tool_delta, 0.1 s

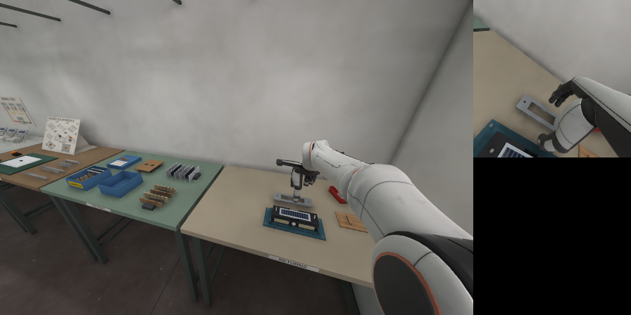R 278 474 593, 1 100 1, 29 -1 96, 85, tips 21 16 177, 33 122 178, 9 123 178, -14 57 94, -30 55 84. Base. Camera 576, 0 45 89, 100 0 0

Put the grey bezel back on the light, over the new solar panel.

R500532518498500500493t500502500i500495500m500495500r500500500l500500500
